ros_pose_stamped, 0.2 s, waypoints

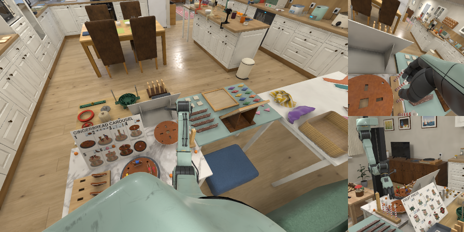R 482 537 195, -5 6 -100, 78 62 0, 34, tips 19 30 149, 30 82 150, 8 82 150, -14 48 80. Base. Head 54 50. Camera 76 63 940, 38 52 -77, 81 -59 0
pose: {position: {x: 0.4820, y: 0.5367, z: 0.1946}, orientation: {x: -0.433, y: -0.901, z: -0.019, w: 0.035}}
gripper: {position: 0.0337}
thumb: {thumb_x: 0.0189, thumb_y: 0.0295, thumb_z: 0.1491}
index: {index_x: 0.0304, index_y: 0.0824, index_z: 0.1499}
middle: {middle_x: 0.0082, middle_y: 0.0823, middle_z: 0.1499}
ring: {ring_x: -0.0136, ring_y: 0.0482, ring_z: 0.0797}
base: {forward: 0.0000, left: 0.0000, turn_left: 0.000}
head: {pan: 0.938, tilt: 0.873}

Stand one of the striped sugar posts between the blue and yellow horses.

pose: {position: {x: 0.5127, y: 0.5706, z: 0.2017}, orientation: {x: -0.476, y: -0.879, z: -0.011, w: 0.012}}
gripper: {position: 0.0333}
thumb: {thumb_x: 0.0191, thumb_y: 0.0295, thumb_z: 0.1491}
index: {index_x: 0.0312, index_y: 0.0827, index_z: 0.1506}
ring: {ring_x: -0.0136, ring_y: 0.0482, ring_z: 0.0798}
